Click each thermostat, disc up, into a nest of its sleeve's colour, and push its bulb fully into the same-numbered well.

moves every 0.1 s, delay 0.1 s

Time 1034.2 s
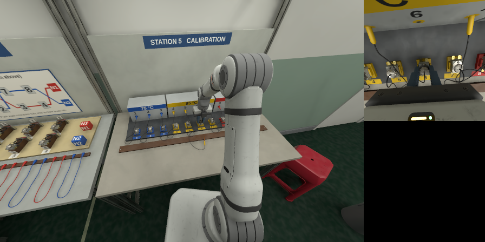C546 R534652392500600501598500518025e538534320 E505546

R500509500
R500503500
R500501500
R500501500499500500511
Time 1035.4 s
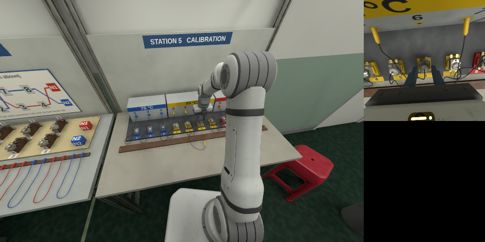C546 R534647391500600499598500518036e539532317 E505546

R502479479501503501500
R502490468502507501500
R503498455502510500500
R503500448503510500500
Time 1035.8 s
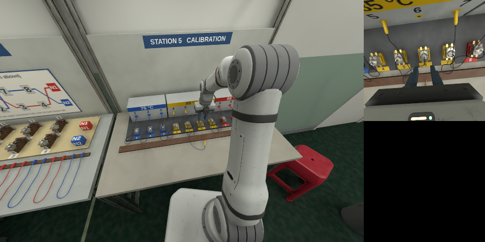C546 R535638383500600501599500513026e540526306 E505546

R504504448503510500500
R504506453503510500500
R503512461502509500500
R502515468501507500500
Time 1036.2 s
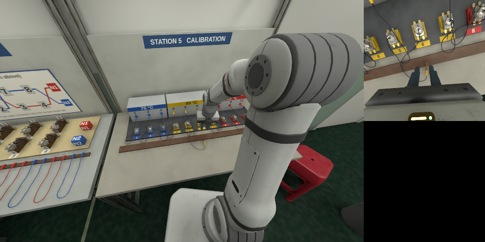C546 R536639364500600506600500499024e540519290 E505546

R502516475501505500500
R502514482501504500500
R501509489
hold
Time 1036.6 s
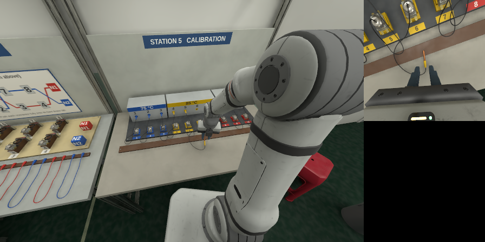C546 R537645353501600508600500491024e541518285 E505546

hold
hold
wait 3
R500505501503500500493
R500510502507499499500
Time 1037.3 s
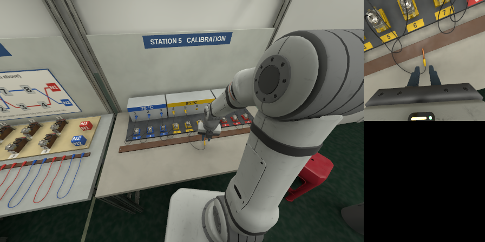C546 R537646352501600508600500490024e541518285 E505546

R501515503510498499500
R501516504511498499500
R501517503509498500500
R500516502506499500500
